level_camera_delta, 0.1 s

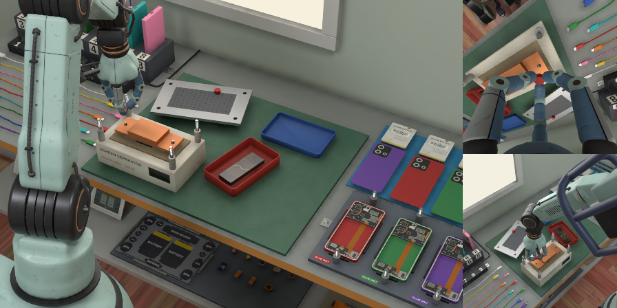R -264 1074 1384, 1 100 1, 1 -1 100, 12, tips 0 -15 146, 12 6 146, -11 7 146. Base. Camera 1222, -1 66 75, 100 2 0

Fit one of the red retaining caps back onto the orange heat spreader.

R498515497500500500488t500505498i493497497m506496497 B500500500
